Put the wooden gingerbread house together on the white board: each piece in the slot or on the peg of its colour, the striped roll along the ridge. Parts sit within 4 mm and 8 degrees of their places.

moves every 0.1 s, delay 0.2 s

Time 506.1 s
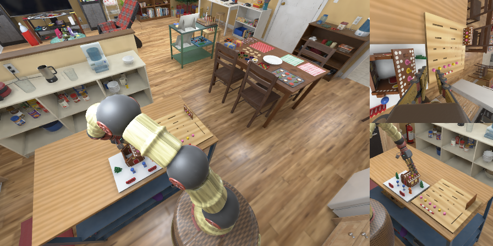C552 R431699374548583529571444543024e463569313

R548500526492500513500
R547500526492500513500
R547500526491500514500
R547500526491500514500
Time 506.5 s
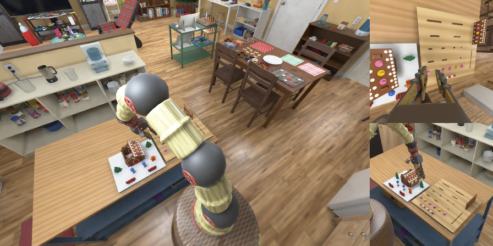C552 R451700385530594518580465549024e482559321

R548499526492500513500
R547500527494500513500
R547500527497500512500
R547500527504499511500
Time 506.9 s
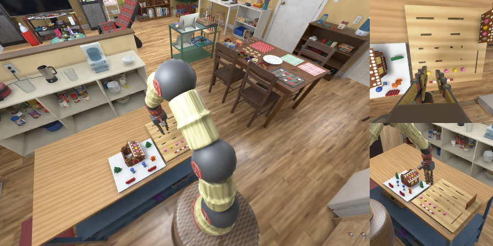C552 R470701396510599506585489551024e499556329

R547499527511499509500
R546500526514500508500
R543501525514500507500
R538502524512500506500e524503509
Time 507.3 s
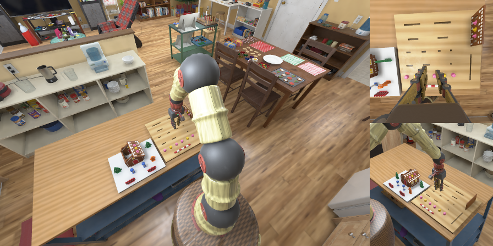C552 R489701408493599510586501552024e514555332

R533502522511500506500e521506509
R529504521510499505500
R528506520510499505500
R528505523511500505500
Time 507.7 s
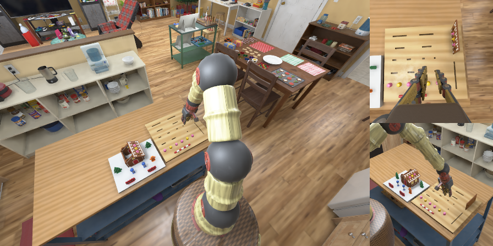C552 R508703420481594529586501551024e527557335

R529509525512500506500
R526515529512500507500
R521519531512500507500
R512521527510500505500
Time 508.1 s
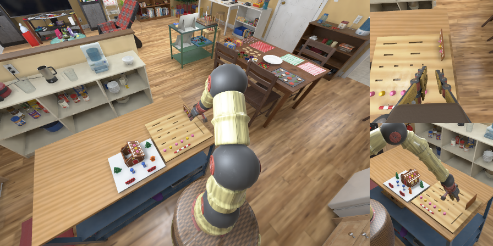C552 R518706429475588541585500552024e534565334

R503520521507500503500
R496515513504499502500
R494510507
R495503502501500500500
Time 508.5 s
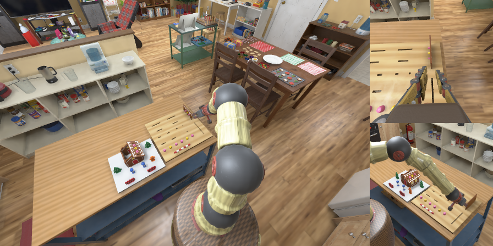C552 R525715441468580552586500552024e539581336

hold
hold
hold
hold
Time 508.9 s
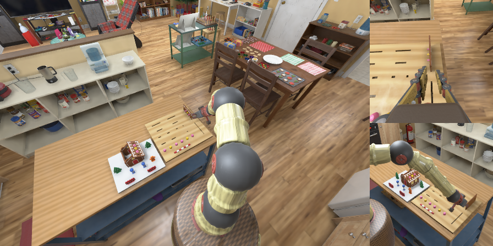C552 R524718444468578553585500552024e539585337

hold
R499499498
R498498497
hold
R499498498
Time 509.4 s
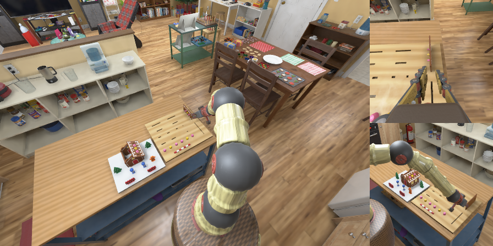C552 R524718444468579553585500552024e539585338

hold
hold
R498502501
R497507504
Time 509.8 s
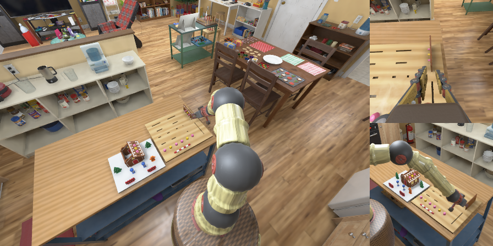C552 R523718443468579553585500552024e539585338

R495512507
R493514509
R493515510
R493513509500500500488
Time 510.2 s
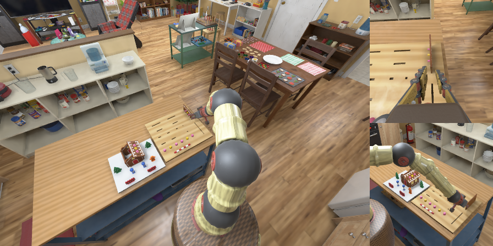C552 R522722446468579553585500552024e538588340

R495509506
R496505503
hold
hold
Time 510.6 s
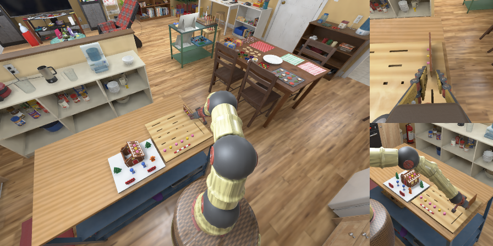C552 R519728450468579552585501552024e537594344

R500497499
R500499499500500500484
R500499499
hold
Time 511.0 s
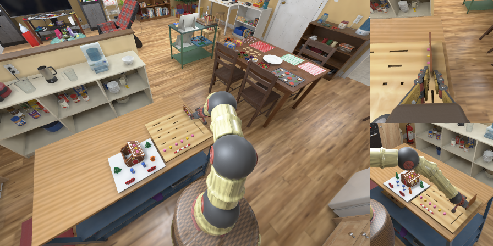C552 R519729450468579552585500552011e537595345

hold
hold
hold
hold
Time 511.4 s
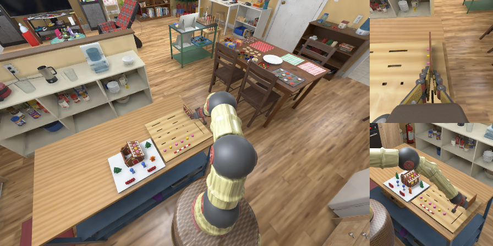C552 R519729450468579552585500552005e537595345

hold
hold
hold
R500497498
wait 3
R500490499
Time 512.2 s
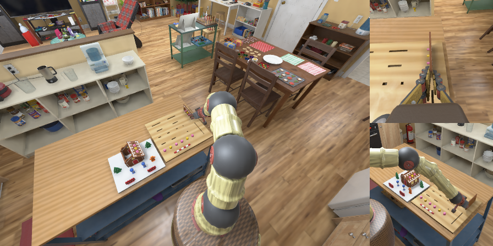C552 R519729450468579552585500552005e537595345

R499481497
R494470492499500501500
R486466483498500503500
R476466474497500506500
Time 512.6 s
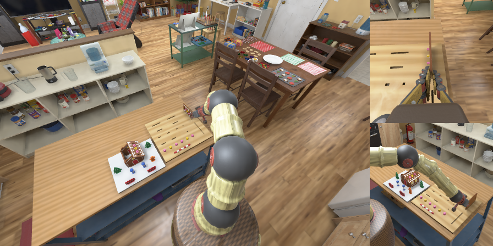C552 R519724449468579552585501552005e537592343

R468471467495500508500
R463478463494499508500
R461482462495499509500
R461486460495500509500
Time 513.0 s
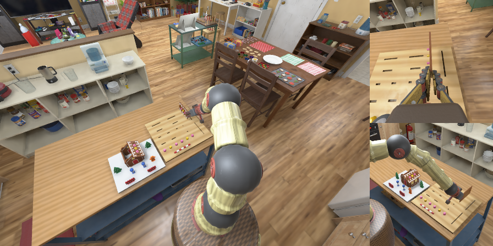C552 R506710437460578548585512551005e533578334

R461488459494500509500
R461489459494499509500
R461490459495499509500
R460492459495499509500
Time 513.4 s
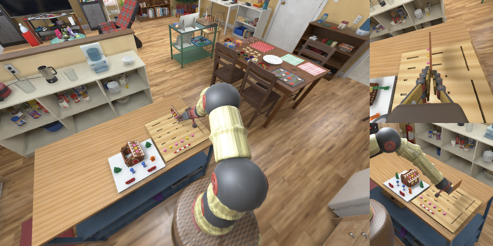C552 R490705421451576542583526550005e529572325

R460492459495499509500
R460493459494500509500
R461493458494500509500
R461492459495499509500
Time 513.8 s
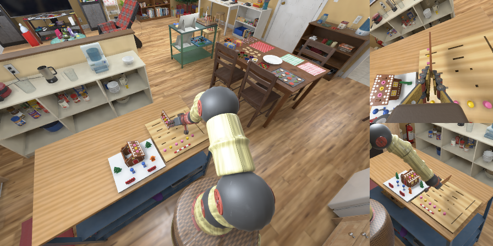C552 R475703407443573538579538548005e525570319

R461492459495499509500
R461492460495499509500
R461492460495500509500
R461492460495500509500
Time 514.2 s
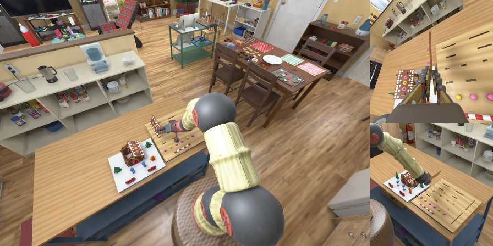C552 R459700391434568532574551544005e522568310

R462492459494499508500
R462492460494499509500
R462493460495499509500
R463495460495499509500
